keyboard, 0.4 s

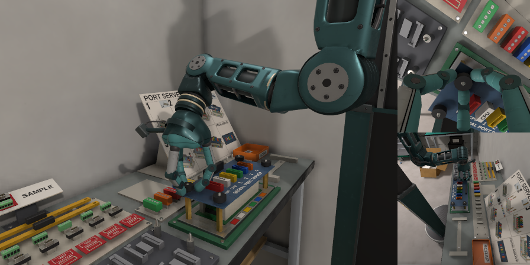R -30 229 511, -2 100 2, 55 -1 84, 26, tips 0 -21 152, 18 10 153, -18 11 153. Base. Camera 320, -1 22 98, 100 3 0

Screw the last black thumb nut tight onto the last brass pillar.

> k1 e25 x19 thumb 0 8 -3 index -11 -6 -6 middle 10 -5 -6
